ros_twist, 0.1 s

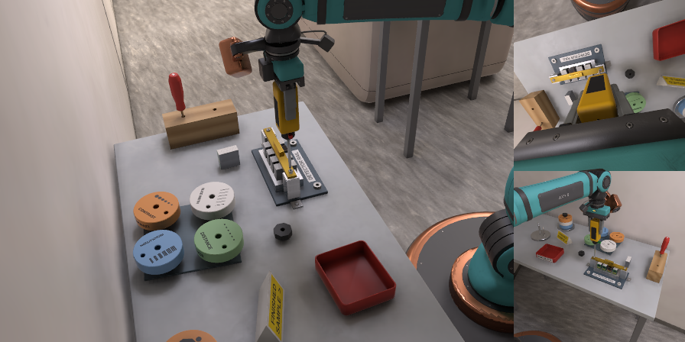R 502 -319 1083, -1 0 -100, 33 94 0, 42. Camera 1033 424 1672, -40 -66 -63, -81 57 -9

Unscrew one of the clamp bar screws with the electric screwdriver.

twist: {linear: {x: 0.000, y: 0.000, z: 0.000}, angular: {x: 0.00, y: 0.00, z: 0.00}}
gripper: {position: 0.032}
